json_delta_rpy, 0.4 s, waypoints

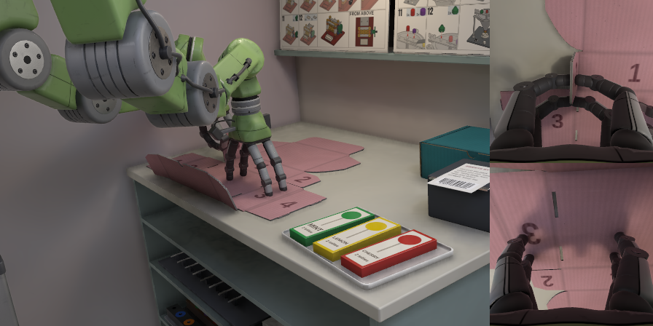R 468 140 895, 1 0 -100, -2 100 0, 126, tips 18 -74 147, 18 74 147, -18 74 147, -18 -74 147. L 525 357 917, 25 0 -97, 3 -100 0, 0, tips 18 11 130, 18 -4 130, -18 -4 129, -18 6 129. Base. Camera -109 -805 1273, 49 82 -29, 84 -53 -12

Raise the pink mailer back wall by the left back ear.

{"right": {"position": {"x": -2.3, "y": -2.3, "z": -15.6}, "rotation": {"roll": 0.0, "pitch": 0.3, "yaw": 0.5}, "grip": 0.93, "thumb": {"thumb_x": 0.1, "thumb_y": 8.7, "thumb_z": 3.3}, "index": {"index_x": 0.0, "index_y": -7.0, "index_z": 2.4}, "middle": {"middle_x": 0.0, "middle_y": -2.4, "middle_z": 0.5}, "ring": {"ring_x": 0.0, "ring_y": 7.5, "ring_z": 2.5}}, "left": {"position": {"x": -2.8, "y": 0.2, "z": 1.5}, "rotation": {"roll": 0.1, "pitch": 0.0, "yaw": 0.0}, "thumb": {"thumb_x": 0.0, "thumb_y": -13.9, "thumb_z": -8.9}, "index": {"index_x": 0.0, "index_y": 19.0, "index_z": -13.0}, "middle": {"middle_x": 0.0, "middle_y": 18.0, "middle_z": -11.9}, "ring": {"ring_x": 0.0, "ring_y": -17.3, "ring_z": -12.6}}}
